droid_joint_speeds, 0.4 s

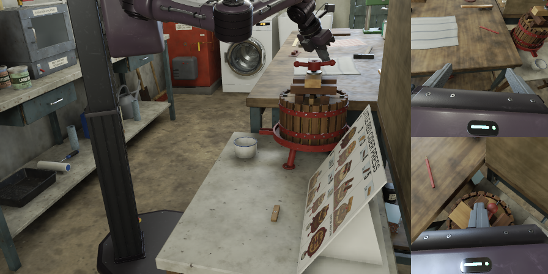R joints 71 49 -63 88 -69 -23 -77, 651 -225 336, 52 14 -84, 26 -97 0, 0. L joints 3 123 -42 116 15 26 -89, 483 372 378, 63 -53 -57, -64 -77 0, 110. Torso joints 779. Base. Camera 26 -1342 624, 16 90 -40, 98 -21 -7

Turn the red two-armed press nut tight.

[-0.18, 0.50, 0.10, 0.45, 0.04, 0.15, 0.02, 1.00, 0.00, 0.00, 0.00, 0.00, 0.00, 0.00, 0.00, 0.00, 0.000, 0.000, 0.000, 0.000]
